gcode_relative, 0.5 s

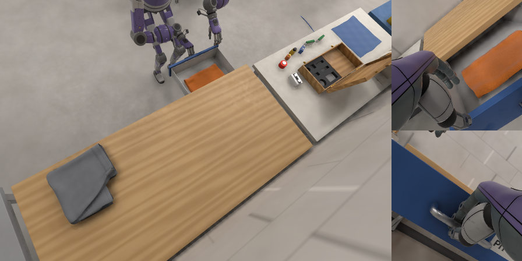R 414 9 727, 64 0 -77, 77 0 64, 0, tips 15 39 123, 21 49 124, 5 47 123, -13 50 121. L 451 146 856, 17 -1 -99, -98 9 -17, 58, tips 15 -10 124, 21 -83 126, 4 -83 125, -12 -84 121. Base. Camera 1161 -625 1868, -20 27 -94, 55 82 12

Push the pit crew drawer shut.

T1 G91 G1 X33.0 Y0.0 Z-0.1 A0.0 B0.0 C0.0 S0.4
T2 G91 G1 X0.0 Y0.0 Z0.0 A0.0 B0.0 C0.0 S57.9
